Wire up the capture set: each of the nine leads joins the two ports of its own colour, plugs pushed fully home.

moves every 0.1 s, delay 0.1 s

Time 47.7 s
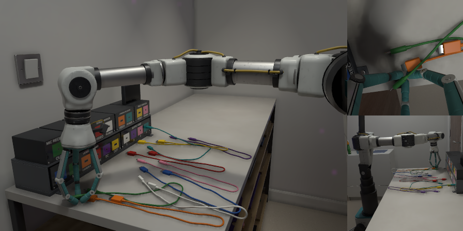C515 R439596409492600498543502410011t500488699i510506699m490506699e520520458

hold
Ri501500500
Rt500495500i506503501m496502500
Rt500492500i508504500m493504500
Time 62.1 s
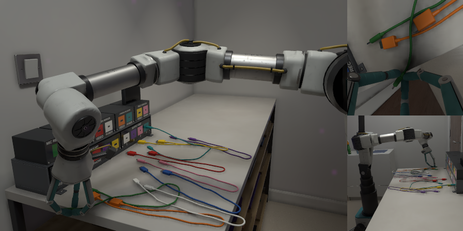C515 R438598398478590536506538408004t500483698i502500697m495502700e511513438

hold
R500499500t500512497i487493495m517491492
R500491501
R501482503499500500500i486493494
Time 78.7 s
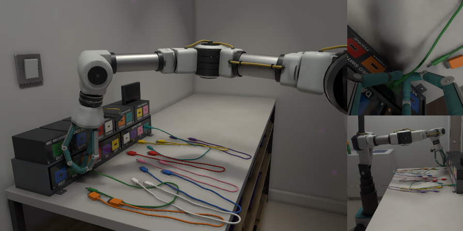C515 R433587434476596511484507402004t500490698i504506698m496506698e528514469

R495499503
R494499504
hold
R494499503
hold
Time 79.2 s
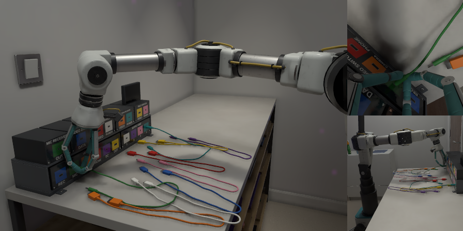C515 R433587435476596511484507402004t500490698i504507698m497506698e528514469

hold
R493499503t500527488i468477480m531478480
R492500504i467477480m532477480
R491500505
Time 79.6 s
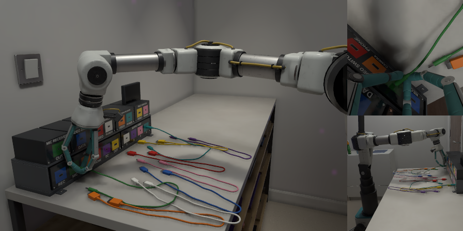C515 R432587435476596511484507402004t500490697i505506698m497506698e528514469

R492499504
hold
hold
R497498501t500527489m531477481
R501498500t500519493i476482486m522482487
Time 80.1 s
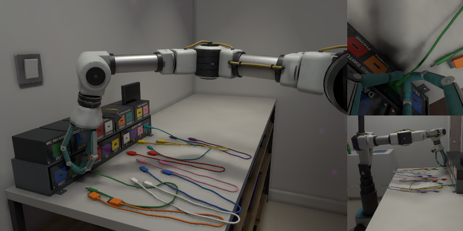C515 R432588436476596511484507402004t500491697i505507699m498506698e528514469

R502497499t500505499i494493496m503493497
R503496498t500495502i507500501m491501501
R505492498t500494502i510501501m489502501
R508488498t500494502i509501501m488502502
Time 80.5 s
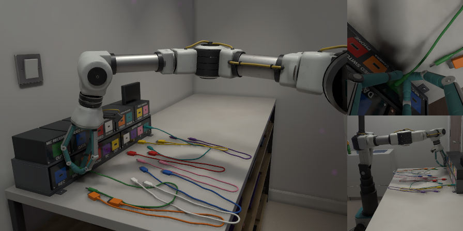C515 R432587435475596511484507402007t500489698i506507699m495507698e529514470

R514485500i507500500
R521485505t500498500i506500500
R528487517500501500500t500494500i510502500m495503500
R533491530500501501500t500494499i510503500
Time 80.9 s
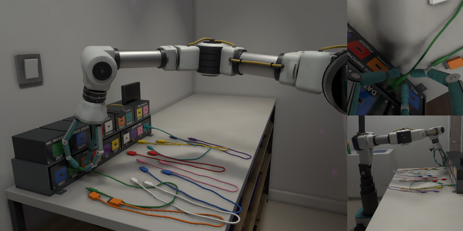C515 R437583436474596511484507402024t500482700i516509699m483509700e533511475

R535494542500502501500i503503500
R536496549501503502500i499501500e542499535
R535497552501504502500i497500500e546499534
R534498554501504502500
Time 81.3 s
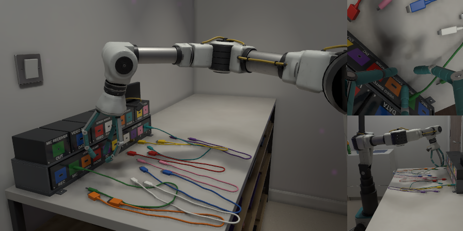C515 R448581451473595513481508402035t500477699i521512700m479511700e548510487

R531499555501504502500
R528499556501504502500
R523499554501504502500
R518500550
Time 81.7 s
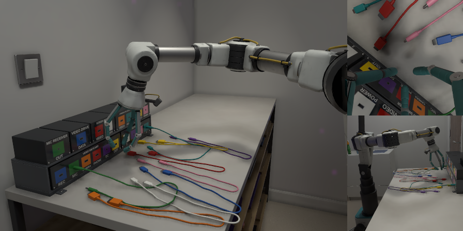C515 R457581468471595514477508403034t500477699i520512700m479511700e560511495

R512502540
R506505529
R503504516
hold
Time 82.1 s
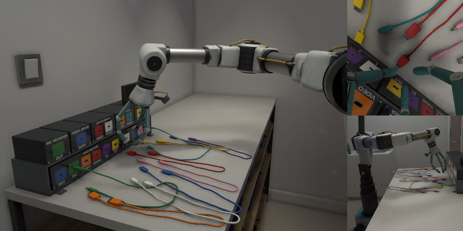C515 R462582483470594515475508403034t500477699i520512700m479511700e569513499

R501499501
hold
hold
R501506498500500501500
R501513498500499501500
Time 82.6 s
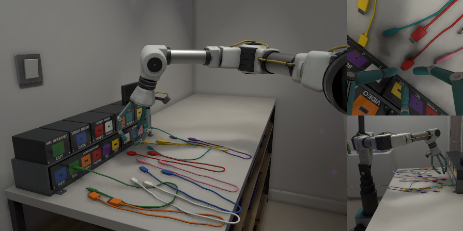C515 R462583485470594516475508404034t500477699i520512700m479511700e570514499

R502521498e502507501
R501523498500498500500
R502521498
R501518498
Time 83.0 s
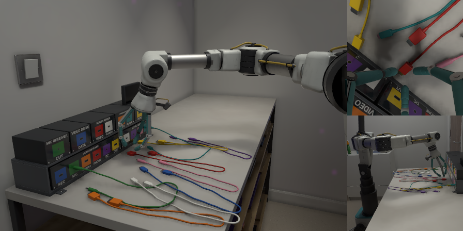C515 R462589485469594515476508403034t500477699i520512700m479511700e570516499

R501514499
R500512498t500502500i498499500m504498499
R501508498t500504500i496497500m505497499
R500507499t500504500m505498500
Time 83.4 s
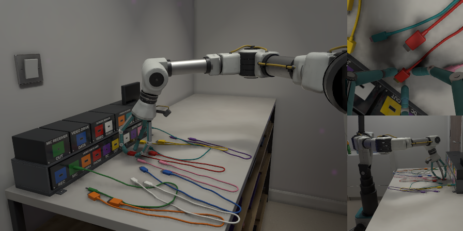C515 R463595485469594515477507403030t500478699i517510698m481510699e570518499

R500507500t500504500i499499501m504498500
R500506501t500504500i500500502m504498500
Rt500499500i501500503m501500500
R500505500t500501500i505502503m501499500
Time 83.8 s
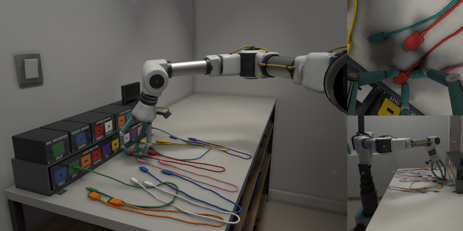C515 R463596485469594515477507403019t500481700i510507697m485509700e570518499

Rt500507498i501498501m507495497
Rt500514495i496495498m514491494
Rt500518494i491492496m518489492
Rm515489494
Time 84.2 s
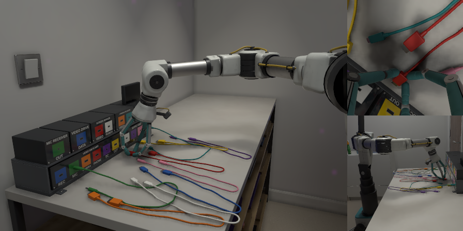C515 R463596485469594515477507403014t500482699i507506696m489508698e570519499

Rt500515496i490492497m515488494
hold
R501499499
R501493499
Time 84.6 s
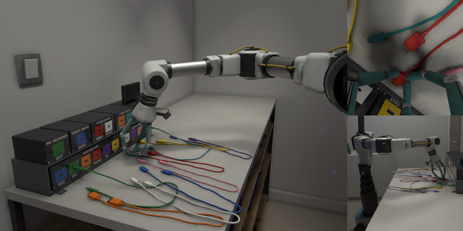C515 R463596485469594515477508403012t500482699i506505696m493509698e570519499

R501486497
R502479491t500513496i493494497m510490495
R503477479500499501500t500511497i496496498m507491497
R502481465500498501500
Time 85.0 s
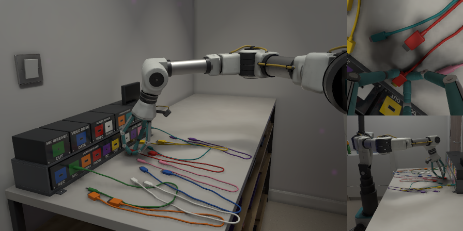C515 R463592484469594515477508403012t500482699i506505696m493509698e570517499

R497486452499496501500
R488489445498495501500i495495498m507491496e476494490
R479491446498495501500
R472494452498495501500
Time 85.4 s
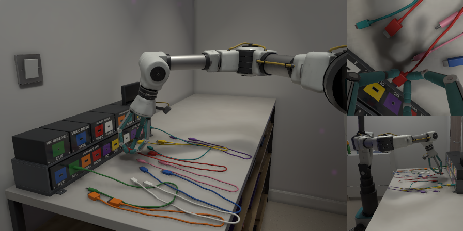C515 R461588468467594512481506402013t500482699i506506697m493509698e563514497

R471497464
R473500477499498500500
R480501488
hold
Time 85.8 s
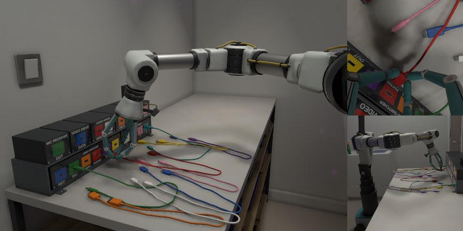C515 R451587456467594510484505401013t500482699i506506697m493509698e553515491

hold
R500498499
hold
hold
R496499500501503502500
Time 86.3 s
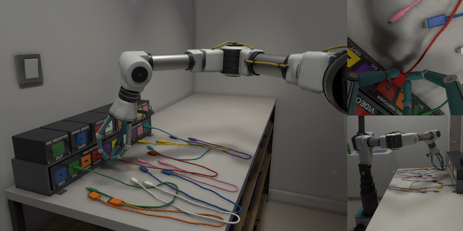C515 R449587456467594509485504401013t500482699i506506697m493509698e552515491

R491499501502506503500
R489500501
R490499502
R493499502
